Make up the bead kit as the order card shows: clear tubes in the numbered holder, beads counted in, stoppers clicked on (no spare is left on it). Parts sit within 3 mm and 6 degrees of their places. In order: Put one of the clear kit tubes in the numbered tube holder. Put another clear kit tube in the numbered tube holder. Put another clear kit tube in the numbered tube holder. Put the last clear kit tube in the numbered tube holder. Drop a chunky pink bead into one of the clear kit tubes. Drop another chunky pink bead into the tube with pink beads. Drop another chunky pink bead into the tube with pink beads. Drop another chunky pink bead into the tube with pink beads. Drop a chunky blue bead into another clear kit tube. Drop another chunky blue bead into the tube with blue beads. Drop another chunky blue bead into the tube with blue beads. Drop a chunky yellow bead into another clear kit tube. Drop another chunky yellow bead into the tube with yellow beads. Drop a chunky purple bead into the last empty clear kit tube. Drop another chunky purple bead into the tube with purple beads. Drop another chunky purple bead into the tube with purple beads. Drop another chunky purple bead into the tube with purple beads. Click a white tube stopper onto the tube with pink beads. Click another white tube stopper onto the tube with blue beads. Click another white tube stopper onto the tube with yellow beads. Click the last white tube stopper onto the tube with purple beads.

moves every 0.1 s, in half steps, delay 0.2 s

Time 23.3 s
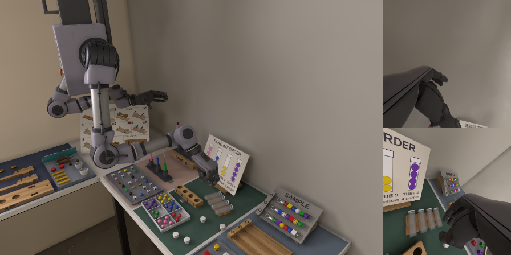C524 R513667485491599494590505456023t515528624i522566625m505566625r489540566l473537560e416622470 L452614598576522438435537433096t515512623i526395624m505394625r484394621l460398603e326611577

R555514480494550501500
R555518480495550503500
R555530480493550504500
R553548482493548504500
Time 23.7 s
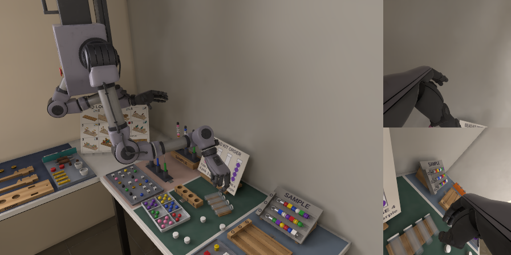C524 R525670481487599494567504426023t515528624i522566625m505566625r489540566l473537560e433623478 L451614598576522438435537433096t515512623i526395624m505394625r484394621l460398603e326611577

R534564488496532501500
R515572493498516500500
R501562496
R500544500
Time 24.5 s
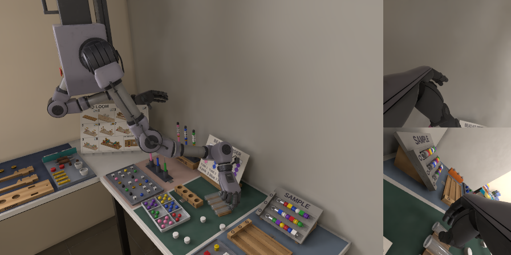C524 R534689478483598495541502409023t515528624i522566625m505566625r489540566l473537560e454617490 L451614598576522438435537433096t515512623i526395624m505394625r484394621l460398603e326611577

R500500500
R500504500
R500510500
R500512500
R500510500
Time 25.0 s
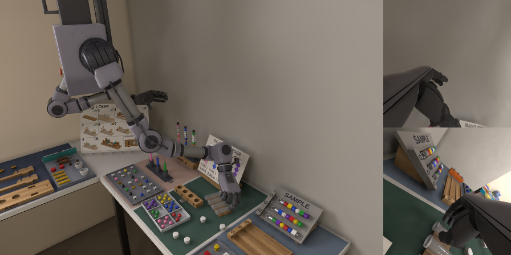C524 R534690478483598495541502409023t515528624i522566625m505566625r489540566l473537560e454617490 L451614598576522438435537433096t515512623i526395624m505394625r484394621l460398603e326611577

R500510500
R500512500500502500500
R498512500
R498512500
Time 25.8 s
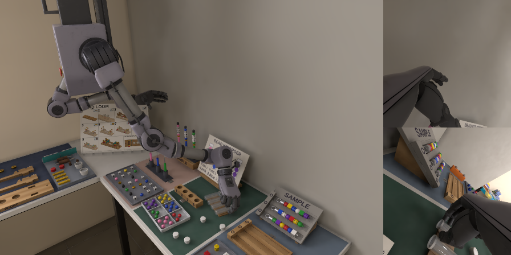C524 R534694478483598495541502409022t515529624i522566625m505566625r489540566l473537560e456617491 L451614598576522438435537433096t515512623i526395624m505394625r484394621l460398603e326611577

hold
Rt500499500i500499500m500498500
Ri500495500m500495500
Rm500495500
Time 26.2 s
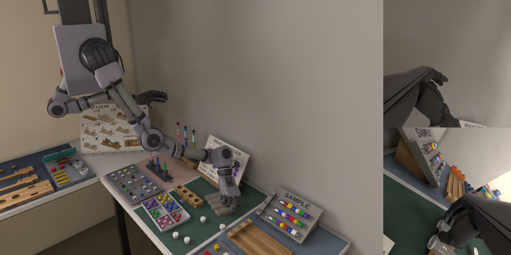C524 R534694478483598495541502409022t515529624i522566625m505566625r489540566l473537560e456617491 L451614598576522438435537433096t515512623i526395624m505394625r484394621l460398603e326611577

Ri500495500m500495500
Rt501501500i500499500m500499500
Rt501507499i500497499m500498499r500500499l500500498
Rt502513497i500495498m500496497r500500497l500500497
Rt502515496i500494498m500494497
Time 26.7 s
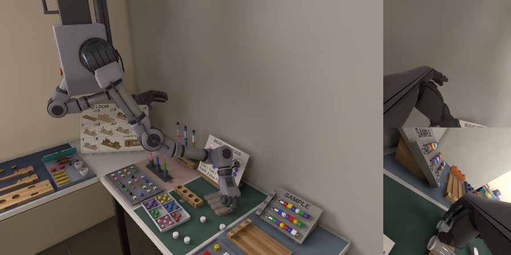C524 R534694478483598495541502409018t514528624i522561626m505561626r489540566l473537560e456617491 L451614598576522438435537433096t515512623i526395624m505394625r484394621l460398603e326611577

R500498498r500500497l500500497
R500478498i499492498m500493498r500500497
R498452500500500498500l500500498
R488436509509492494500r500500497l500500498
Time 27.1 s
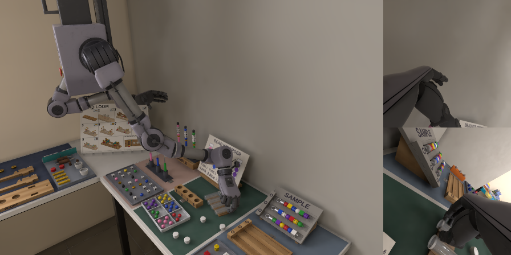C524 R534694478483598495541502409016t515530624i522562625m505561625r489540563l473537557e456617491 L451614598576522438435537433096t515512623i526395624m505394625r484394621l460398603e326611577

R473432516519484492500
R456444524528476490500t501514496m500493497r500501497l500501498
R449460530536472486500
R446466532540468485500
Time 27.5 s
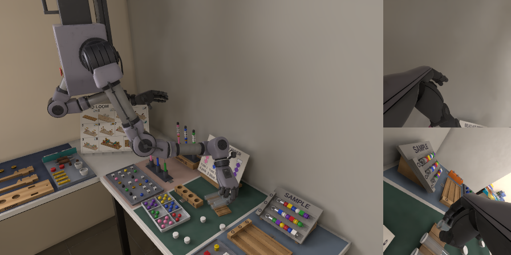C524 R532682480487599501546506411016t515530624i522561626m505561626r489540560l473537554e446620484 L452614598575522438435537434096t515512623i526395624m505394625r484394621l460398603e326611577

R446468534540468485500r500501498l500501498
R448468534539468483500
R448470534539468483500
R448476534540468485500r500501499l500501499
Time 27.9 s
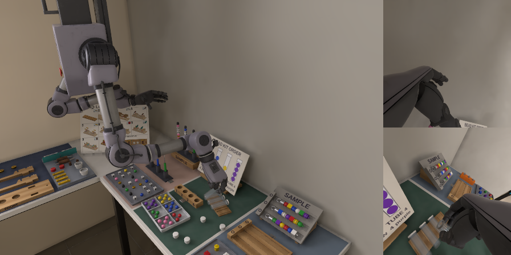C524 R521674487495597525566522428016t514530624i522561626m505561626r488541557l473539553e428621469 L451614598575522438435537434096t515512623i526395624m505394625r484394621l460398603e326611577

R448480536540468485500
R450488535540468485500
R448496536542468485500
R448504534542468485500
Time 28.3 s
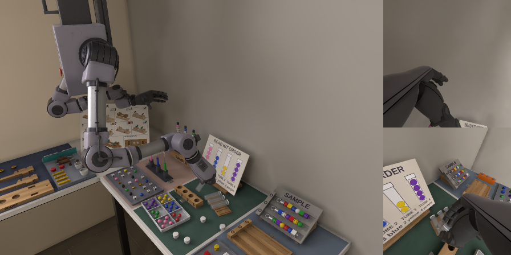C524 R510668496496587550583530453016t514530624i522561626m505561626r488542556l472540551e414615451 L451614598575522438435537434096t515512623i526395624m505394625r484394621l460398603e326611577

R450508533539470483500
R450512535541468483500
R452514533540470485500
R457512528536472486500
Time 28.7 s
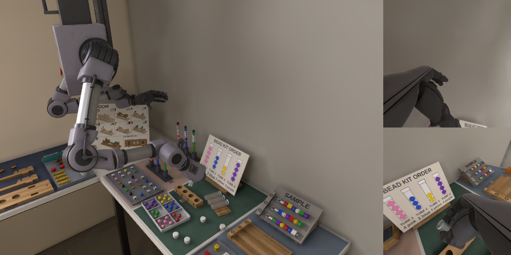C524 R498667504491570571594530484016t514530624i522561626m505561626r488543556l472540551e406607440 L451614598575522438435537434096t515512623i526395624m505394625r484394621l460398603e326611577

R462512525532476487500
R466514524528478488500
R472524521525480491500
R479532517521484491500
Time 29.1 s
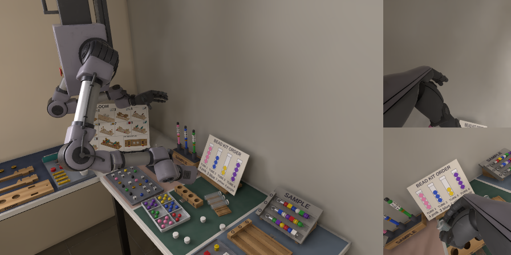C524 R488669512480550584597520511016t514530624i522561626m505561626r488543556l472540551e408603435 L451614598576522438435537433096t515512623i526395624m505394625r484394621l460398603e326611577

R490532510513490495500
R498526502
R502516498
R502506500500500500500
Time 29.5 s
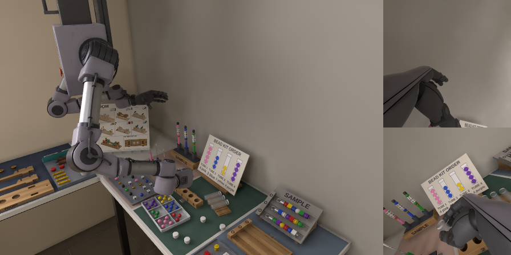C524 R482674516473539588596512524016t514530624i522561626m505561626r488543556l472540551e413606437 L451614598576522438435537433096t515512623i526395624m505394625r484394621l460398603e326611577

R500502500
hold
R500502498
R500506498
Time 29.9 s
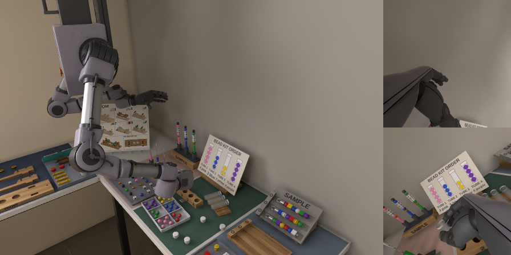C524 R483676516473539588596512525016t514530624i522561626m505561626r488543556l472540551e414607438 L451614598576522438435537433096t515512623i526395624m505394625r484394621l460398603e326611577

R498510500
R499510504
R502508508
R504506509
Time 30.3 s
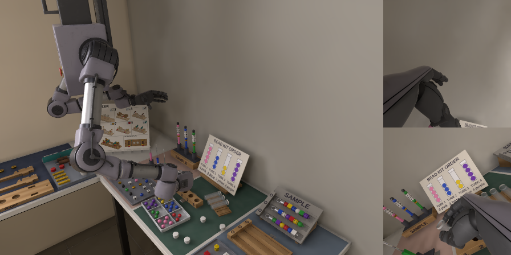C524 R482677516473539588596512524016t514530624i522561626m505561626r488543556l472540551e414607439 L451614598576522438435537433096t515512623i526395624m505394625r484394621l460398603e326611577

R501506504504500499500
R497506495511500495500
R497508488513500495500
R497506488515500495500
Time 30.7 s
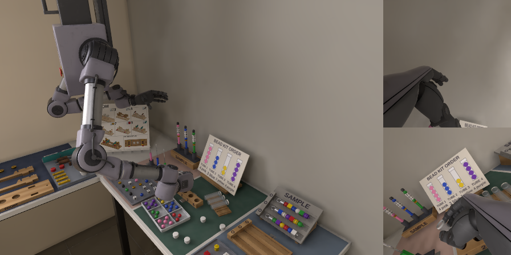C524 R482679517473537589596511525016t514530624i522561626m505561625r488543556l472540551e414609441 L451614598576522438435537433096t515512623i526395624m505394625r484394621l460398603e326611577

R498506490515500495500
R498510490514500497500
R498510492512500497500
R498510492511500495500
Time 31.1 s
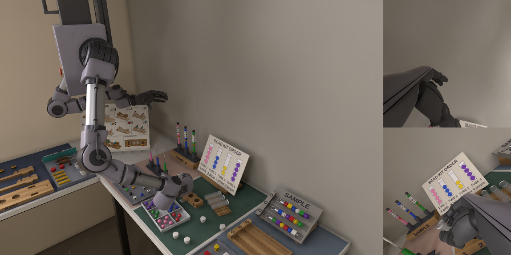C524 R482680515475528593597504525016t514530624i522561626m505561625r488543556l472540551e418610442 L451614598576522438435537433096t515512623i526395624m505394625r484394621l460398603e326611577

R498510492511498495500
R498510492512500497500
R499506496508500498500
hold
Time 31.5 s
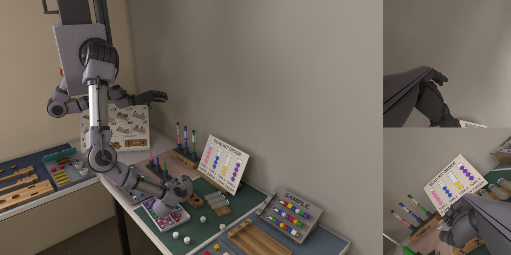C524 R482682513475520595597499526016t514530624i522561626m505561625r488543556l472540551e421612446 L451614598576522438435537433096t515512623i526395624m505394625r484394621l460398603e326611577

hold
R500500500t502513496m500494497
Rt501506499i500497499m500497499
Rt500499500i500501500m500500501
Rm500501500
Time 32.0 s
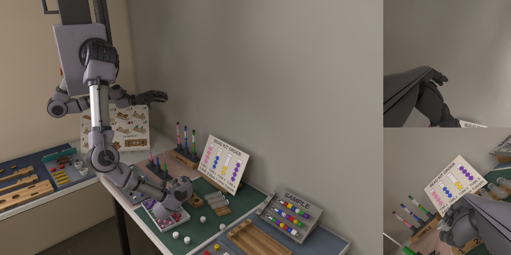C524 R481682513475518595597498526016t514530624i522561626m505561625r488543556l472540551e423613447 L451614598576522438435537433096t515512623i526395624m505394625r484394621l460398603e326611577

Ri500501500
Rt500500499i500501500m500501499
Rt500499500i500502500m500502500
Rt500495500i500505500m500506500r500500501l500500501
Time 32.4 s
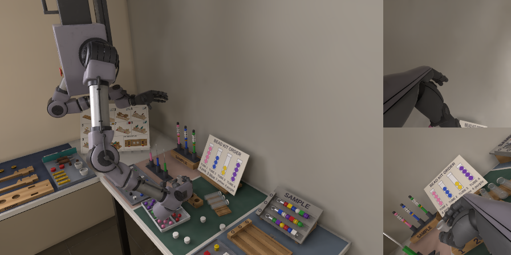C524 R481682513475518595597498526020t514528624i522563626m505562626r488543556l472540551e423613447 L451614598576522438435537433096t515512623i526395624m505394625r484394621l460398603e326611577

Ri501505500r500499505l500499504
Rt501497501r500497506l501498505
Rt501501500r500497507l501498506
R503486493r500499505
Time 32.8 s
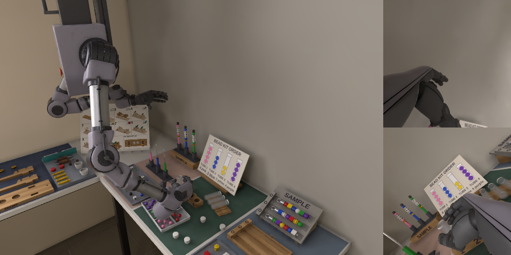C524 R481682513475518595597498526028t514525624i522567626m505567626r488542557l472540552e423613447 L451614598576522438435537433096t515512623i526395624m505394625r484394621l460398603e326611577

R505462485r500500504l500500503
R513450477491506504500l500500502
R523450474480516511500
R528462478474520514500
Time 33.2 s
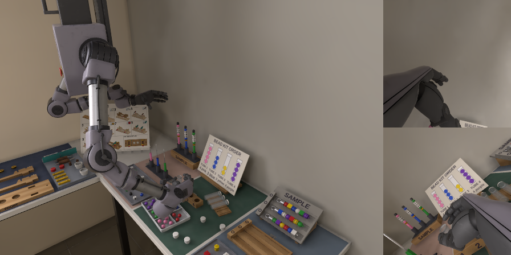C524 R482679511475518595597498526028t515525624i522568626m505569626r489540564l473538558e422611444 L451614598576522438435537434096t515512623i526395624m505394625r484394621l460398603e326611577

R525480484474520514500
R526488490472520514500
R521494491476518513500
R519492492482516510500
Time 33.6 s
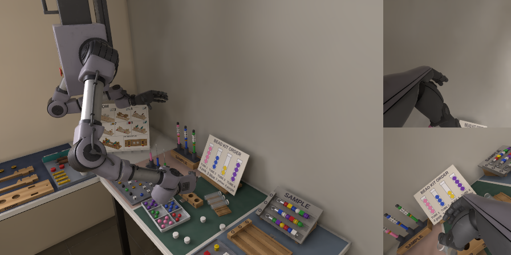C524 R488671506485535592599512511028t515525624i522569626m505569626r489540566l473538559e418600430 L451614598576522438435537434096t515512623i526395624m505394625r484394621l460398603e325611577

R517492494485514507500
R518490496487512505500
R517494494485512507500
R517494494483514508500
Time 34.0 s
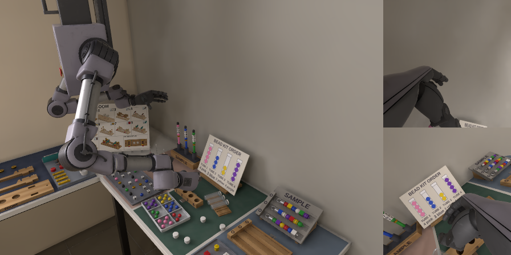C524 R493670505492547588598519499028t515525624i522569626m505569626r489540566l473538559e411600430 L451614598576522438435537433096t515512623i526395624m505394625r484394621l460398603e326611577

R523494493478516511500
R528492490472520514500
R534492486467526517500
R540492485463528518500
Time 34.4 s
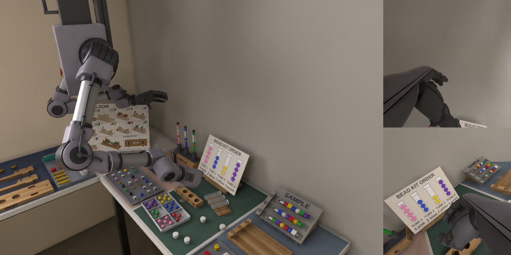C524 R498668503497558581596525486028t515525624i522569626m505569626r489540566l473538559e406603435 L451614598576522438435537433096t515512623i526395624m505394625r484394621l460398603e326611577

R543498482460530521500
R545504482460530521500
R545512480460530521500
R545518480460530521500
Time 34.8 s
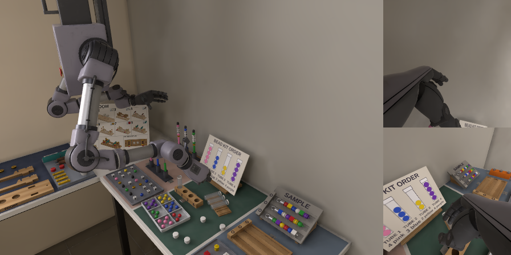C524 R506667499503578563586530459028t515525624i522569626m505569626r489540566l473538559e407610444 L451614598576522438435537433096t515512623i526395624m505394625r484394621l460398603e326611577

R545522480458530522500
R545526482458530524500
R545528482458530524500
R545528482460530523500
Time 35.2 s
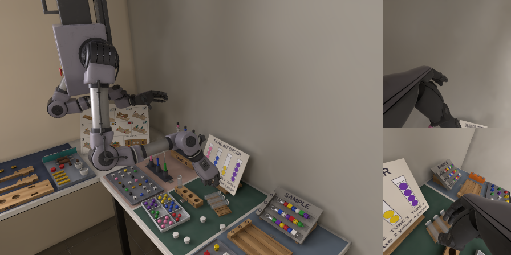C524 R516671493502593537571525434028t515525624i522569626m505569626r489540566l473538559e418620462 L451614598576522438435537433096t515512623i526395624m505394625r484394621l460398603e326611577

R545528482460530523500
R546528484460528523500
R538540488465524520500
R526558490475518516500
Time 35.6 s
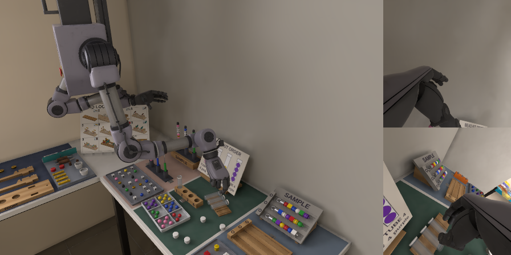C524 R525676488494599513553514416028t515525624i522569626m505569626r489540566l473538559e435623481 L451614598576522438435537433096t515512623i526395624m505394625r484394621l460398603e326611577

R513560493486510509500
R502546498
R498528500498500500500
hold
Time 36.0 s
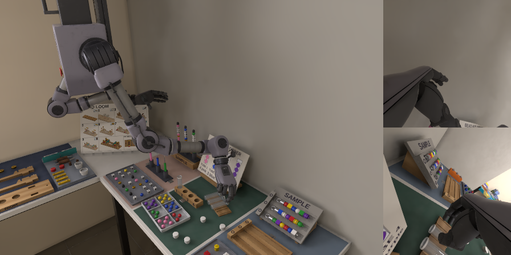C524 R531686485484599496540502408028t515525624i522569626m505569626r489540566l473538559e450619493 L452614598576522438435537433096t515512623i526395624m505394625r484394621l460398603e326611577

hold
hold
Ri500498499m500499499
R500504500t500503500i500497499m500497499
R500508502t500504499i500497499
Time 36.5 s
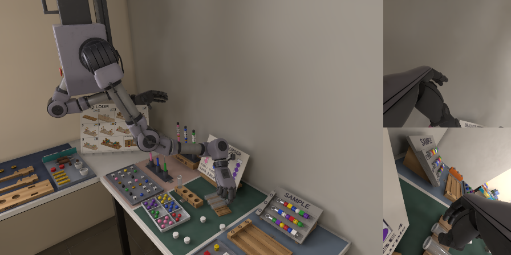C524 R531689485484598495540502408028t515525624i522569626m505569626r489540566l473538559e451619494 L451614598576522438435537433096t515512623i526395624m505394625r484394621l460398603e326611577

R499510504t500501500i500499500m500499500
R498510502500498500500t500501500i500501500
R498510502t500505499i500498500m500498499r500500499l500500499
R498512500t500500501i500500501m500499500r500500501l500500501
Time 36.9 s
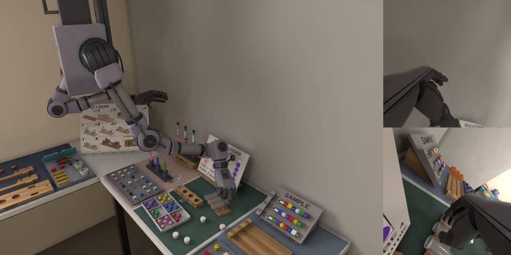C524 R531691486483598495540502408022t515528624i522566625m505566625r489540566l473538559e452618495 L451614598576522438435537433096t515512623i526395624m505394625r484394621l460398603e326611577

R500512502t500503500i500499500m500498500r500501500l500500499
R500512500t500497501m500501501r500500501l500500501
R500512500
hold
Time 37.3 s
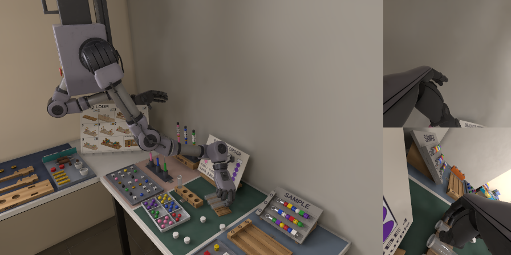C524 R531693486484598494541502409020t515530624i522565625m505565625r489540566l473538559e452618495 L451614598576522438435537433096t515512623i526395624m505394625r484394621l460398603e326611577

R498502500t500497500
hold
Rt501497500
Rt501497501
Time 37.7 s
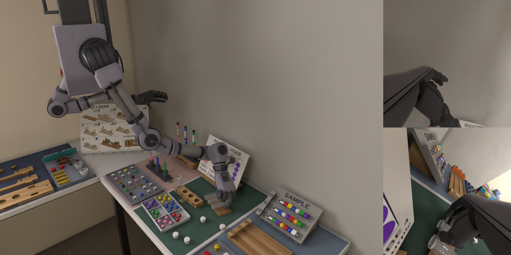C524 R531694486484598495541502409021t515530624i522565625m505566625r489540566l473538560e453618496 L452614598576522438435537433096t515512623i526395624m505394625r484394621l460398603e326611577

Rt500498501i500498501m500497500
Ri500497500m500495500
Ri500496500
Ri499495500m500495500
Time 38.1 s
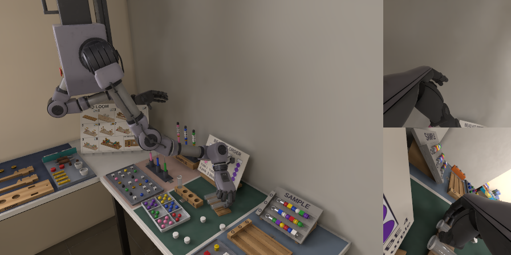C524 R531694486484598495541502409021t515528624i522564625m505564625r489540566l473538560e453618496 L451614598576522438435537433096t515512623i526395624m505394625r484394621l460398603e326611577

Rm500495500
Rt500504499i500500499m500499499
Rt501511497i500499498m500498498r500500498l500500498
Rt502517495i500497498m500496497r500500497
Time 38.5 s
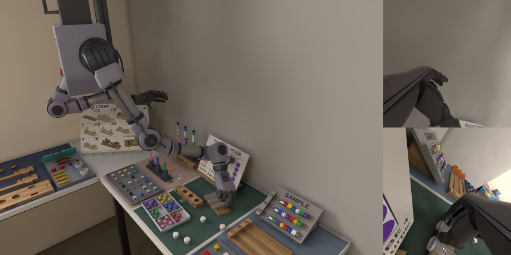C524 R531694486484598495541502409018t515527625i522560626m505560626r489540566l473538560e453618496 L452614598576522438435537433096t515512623i526395624m505394625r484394621l460398603e326611577

R500488500i500494499m500494498l500500497
R502462500i499493498r500500497
R496442501506496499500t501512497m500493497r500500497l500500498
R483432506515488495500l500500498
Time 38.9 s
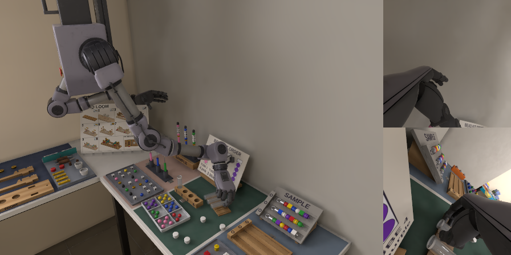C524 R530693486483598495541502409016t515531624i522562625m505561625r489540564l473538558e452618496 L451614598576522438435537433096t515512623i526395624m505394625r484394621l460398603e326611577

R467438509525480491500r500500497l500500498
R460452515534472486500
R458464515537468484500t501513496r500501497l500501498
R456468516539468483500
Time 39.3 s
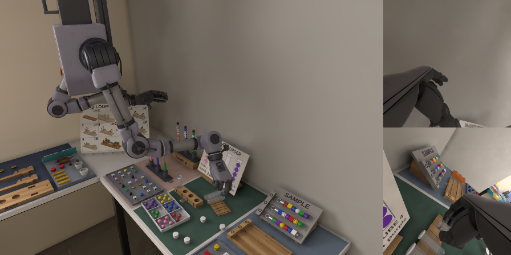C524 R526679488489599506551511415016t515530624i522561625m505561625r489540560l473538555e441622487 L451614598575522438435537434096t515512623i526395624m505394625r484394621l460398603e326611577

R457468518540468485500
R459470517538470486500r500501498l500501498
R461472517539468483500
R459478517541468483500
